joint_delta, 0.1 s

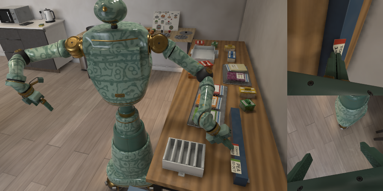R joints 51 83 -53 115 144 -124 100, 293 -399 1094, -31 15 -94, 42 91 0, 110. L joints 27 57 -41 84 44 -96 40, 442 582 934, 19 68 -71, 19 68 71, 0. Torso joints 448. Base. Camera 1122 224 1702, -83 -7 -55, -5 100 -6

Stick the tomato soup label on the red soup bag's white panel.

R498503500501499504495500 L501510490524509480462499 B500500500
